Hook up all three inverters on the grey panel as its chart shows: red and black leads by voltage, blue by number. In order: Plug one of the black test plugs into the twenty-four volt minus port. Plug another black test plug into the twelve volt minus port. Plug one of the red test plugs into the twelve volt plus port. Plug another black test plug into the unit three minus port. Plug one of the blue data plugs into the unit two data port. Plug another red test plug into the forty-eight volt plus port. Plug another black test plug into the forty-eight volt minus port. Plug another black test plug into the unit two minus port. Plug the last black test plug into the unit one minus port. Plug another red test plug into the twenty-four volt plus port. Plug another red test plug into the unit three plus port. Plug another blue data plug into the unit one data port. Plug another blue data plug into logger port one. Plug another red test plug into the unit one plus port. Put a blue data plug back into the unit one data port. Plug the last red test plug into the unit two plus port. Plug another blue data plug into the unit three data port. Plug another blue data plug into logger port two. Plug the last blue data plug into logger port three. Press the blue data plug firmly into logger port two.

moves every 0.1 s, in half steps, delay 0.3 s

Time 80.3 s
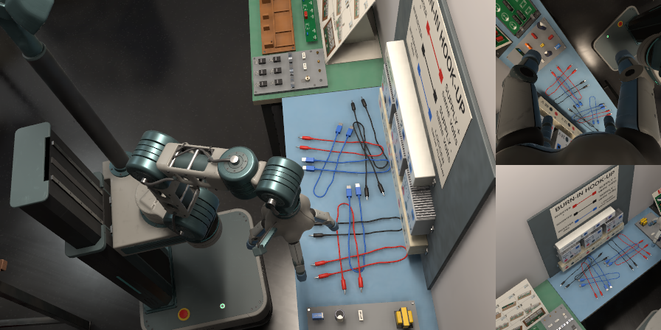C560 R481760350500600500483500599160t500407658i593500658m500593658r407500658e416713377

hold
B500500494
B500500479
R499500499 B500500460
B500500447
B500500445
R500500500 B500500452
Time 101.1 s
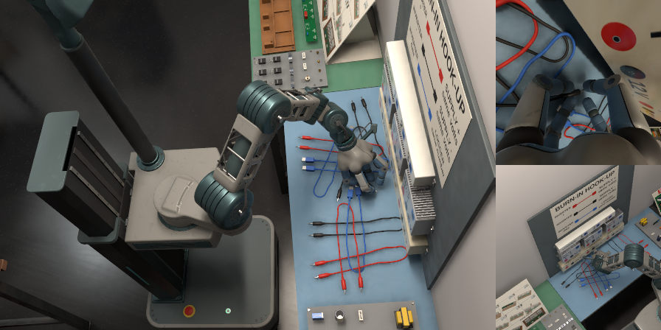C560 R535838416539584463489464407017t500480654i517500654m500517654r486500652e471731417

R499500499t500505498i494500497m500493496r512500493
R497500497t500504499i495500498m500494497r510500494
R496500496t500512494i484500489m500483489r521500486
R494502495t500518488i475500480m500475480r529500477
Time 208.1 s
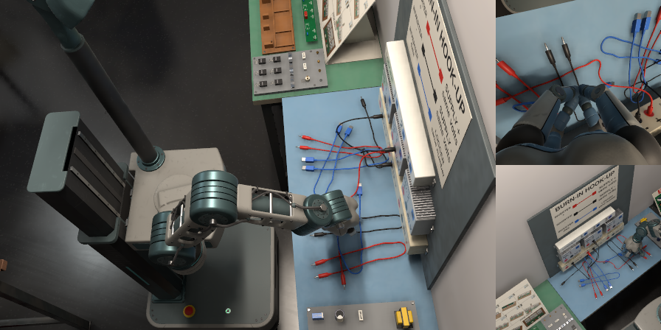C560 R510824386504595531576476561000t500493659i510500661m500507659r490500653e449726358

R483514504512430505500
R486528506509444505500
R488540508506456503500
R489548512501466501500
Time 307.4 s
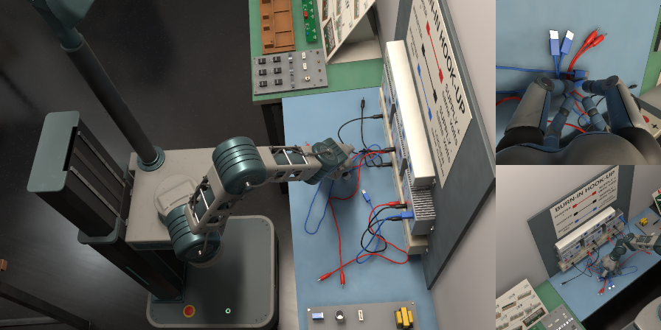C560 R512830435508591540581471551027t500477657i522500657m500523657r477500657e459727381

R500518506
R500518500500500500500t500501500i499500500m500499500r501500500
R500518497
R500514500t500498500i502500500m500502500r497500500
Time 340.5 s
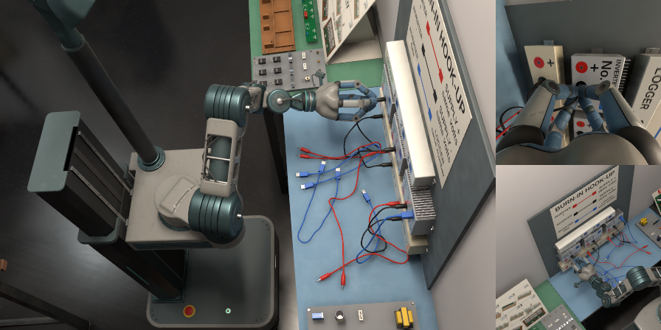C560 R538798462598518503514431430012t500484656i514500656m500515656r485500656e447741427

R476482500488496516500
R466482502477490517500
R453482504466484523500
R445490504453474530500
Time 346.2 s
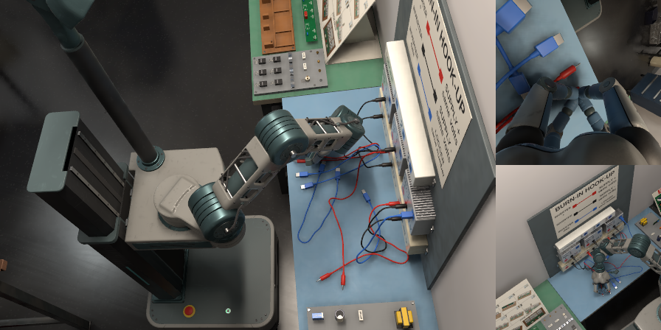C560 R489837452456586526483464592001t500490649i510500650m500510650r490500650e479737400

Rt500482508
Rt500481509
Rt500480509
R501516496t500478510
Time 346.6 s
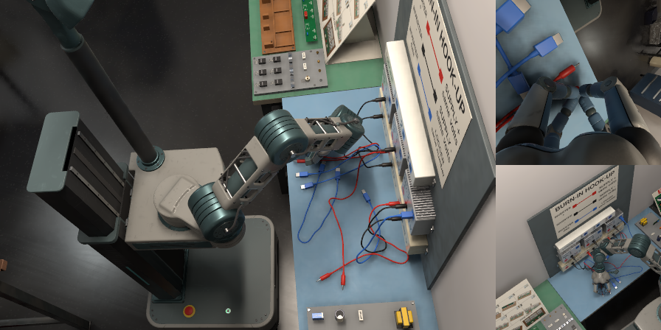C560 R489837452456586526483463591016t500487651i522500656m500522656r478500656e479737400

R503520497t500486507i499500500m500499500r501500500
Rt500505499i487500495m500487495r514500495
R499514501t500518491i472500485m500471485r527500485
Rt500526485i461500474m500461474r538500474
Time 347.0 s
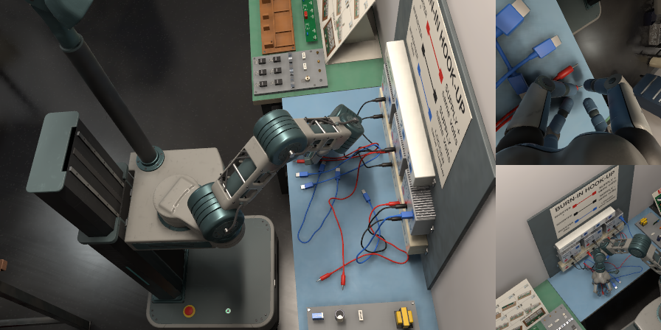C560 R489837451456586526483464592032t500475657i526500657m500526657r475500657e479737400

Rt500523485i467500475m500467475r533500475
Ri474500480m500474479
R500504500m500474480
Rr531500476
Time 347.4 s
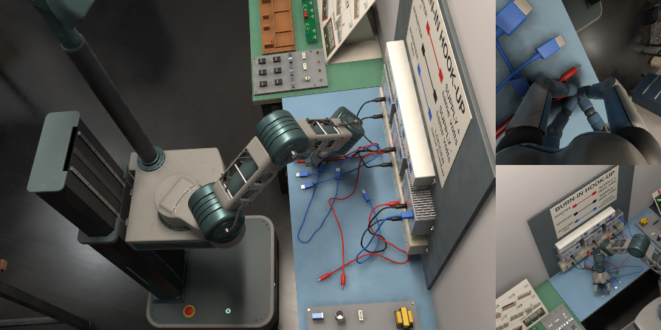C560 R489839451456586526483464592004t500485652i509500649m500509650r487500652e479738400

R500506500
hold
hold
R500502500
R500498500
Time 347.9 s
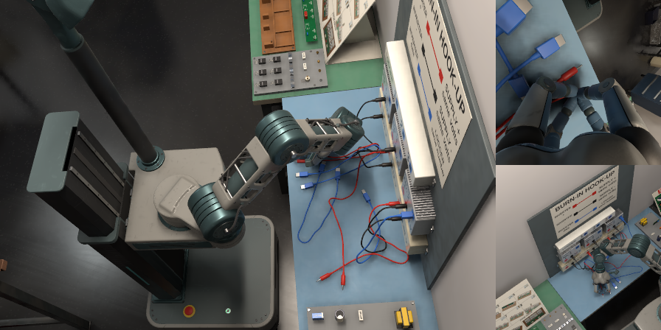C560 R489839451456586526483464592004t500486652i508500649m500509650r488500652e479738400

R499494501
R500486500t500517490i478500484m500478483r527500480
R500474500t500512494i485500490m500484489r521500486
R500464500t500507497i492500496m500491495r513500492
R500464500t500505499i495500498m500495498r510500495
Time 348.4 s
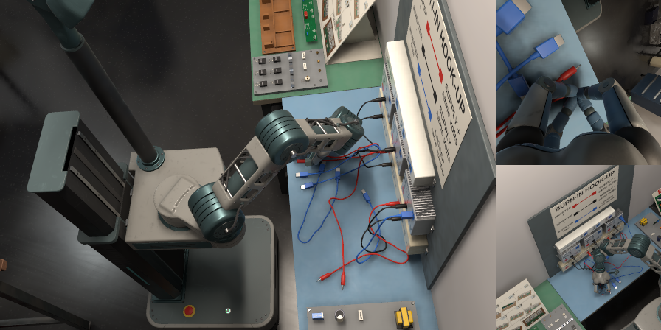C560 R489837451456586526483464592004t500486652i509500650m500509650r487500652e479737400

R500472500t500505498m500494497
Rr511500494
R500496500
hold
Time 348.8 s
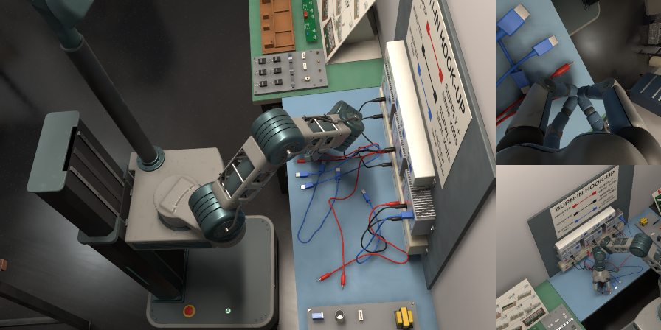C560 R489831451456586526483464592006t500485653i510500651m500510651r487500653e477734398

hold
R503496508499512499500
R509490519496528496500
R514482535494548492500t500507496i491500494m500491494r513500492
R519476547492566490500
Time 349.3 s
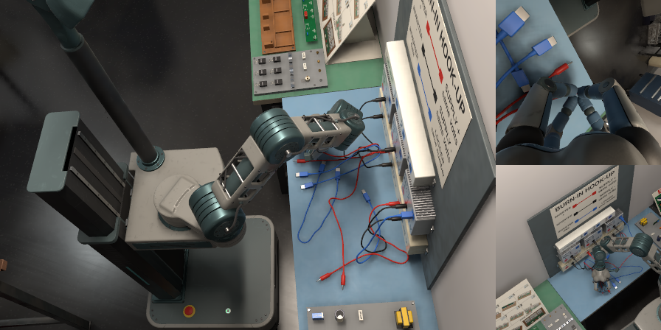C560 R489830451456586526484464592006t500485653i510500651m500510651r487500653e477733398

R522470556495580490500t500510495i487500492m500487492r518500489
R525468558501588493500t500513493i483500489m500483489r522500486
R528466555508590497500t500516491i480500486m500479485r525500482
R529468554514588499500t500518488i477500482m500476481r529500478
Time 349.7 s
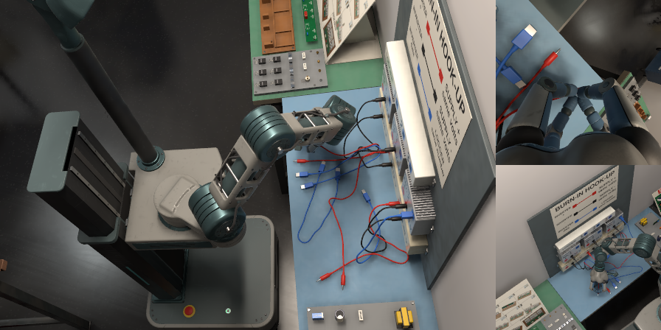C560 R493826460473589536518468593005t500485653i510500651m500510651r487500653e468726398

R533470549514586499500t500521486i474500479m500473478r532500474
R537476542511582499500
R544486529498580496500e469492526
R553496516484578491500
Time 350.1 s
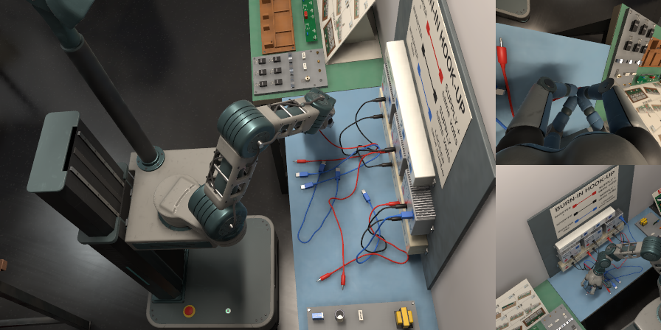C560 R500820472502587550569463562005t500485653i509500650m500509651r487500653e458720398

R558502507474578484500
R562506503469578477500
R561508501472578469500
R559508497477578463500
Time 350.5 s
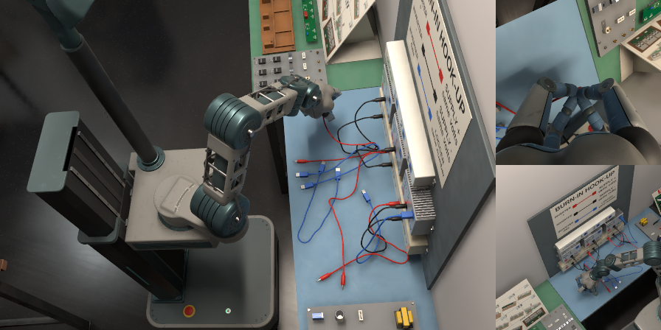C560 R510817476531588536590461516005t500485653i508500650m500509651r488500653e454720407

R557508497482572457500
R557508497489564455500
R552508496497550459500
R548510495503536464500
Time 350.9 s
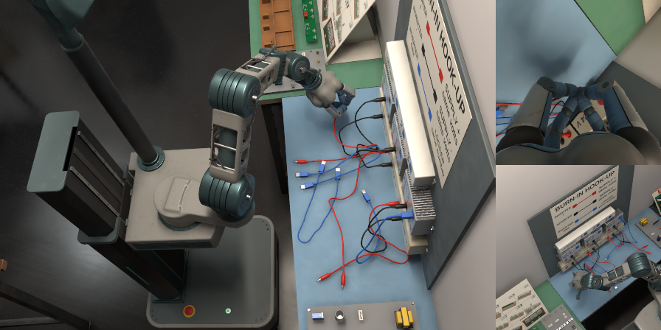C560 R522818475556583501582446481005t500485654i508500650m500509651r488500653e455725427

R537508495504524474500
R525506499505512483500
R511504499502504491500t500519487i477500482m500476481r529500477
Rt500514491i483500488m500483487r522500484
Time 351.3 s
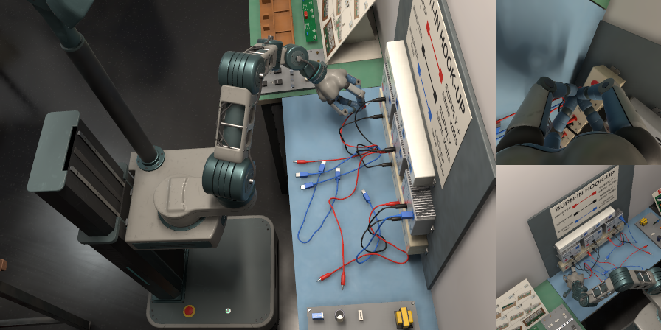C560 R535820474573564474549425455005t500485654i508500650m500509651r488500653e458739450

Rt500509495i490500494m500490493r515500490
R500500500t500506497i495500497m500494497r510500494
hold
hold
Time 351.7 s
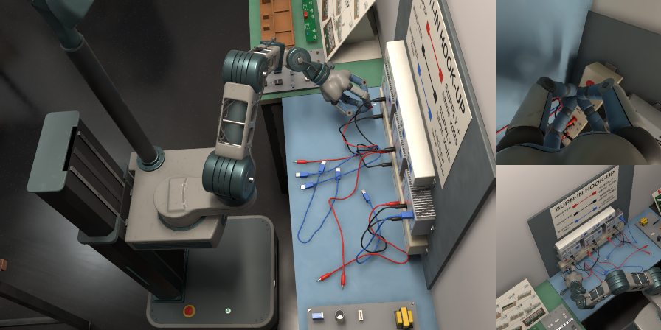C560 R537820474575560472544424452005t500485653i509500650m500509651r488500653e458740452

hold
hold
hold
hold
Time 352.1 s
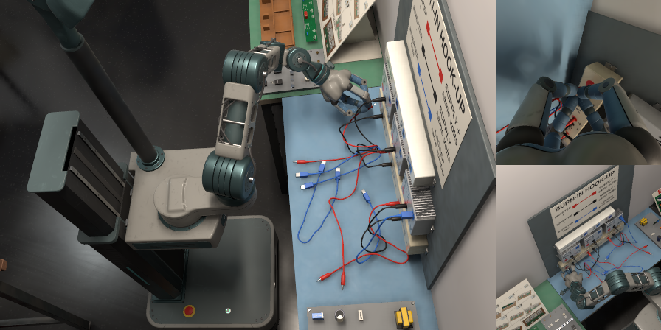C560 R537820474575560472544424452006t500485653i510500651m500510652r487500653e458740452

hold
hold
hold
hold
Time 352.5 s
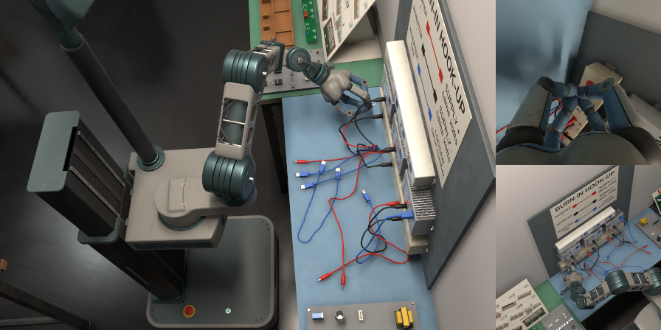C560 R537820474575560472544424453006t500485653i510500651m500510652r488500653e458740452

hold
hold
hold
hold
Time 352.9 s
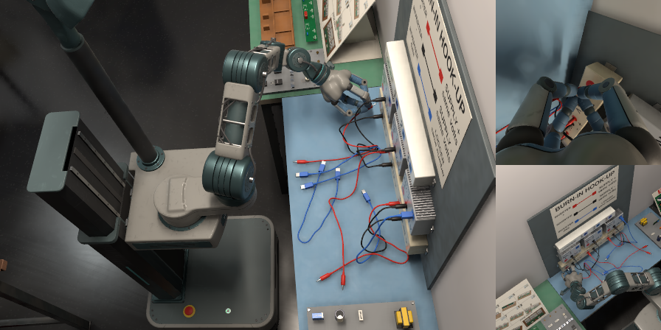C560 R537820474575560472544424453006t500485653i510500651m500510652r488500653e458740452

hold
hold
hold
hold
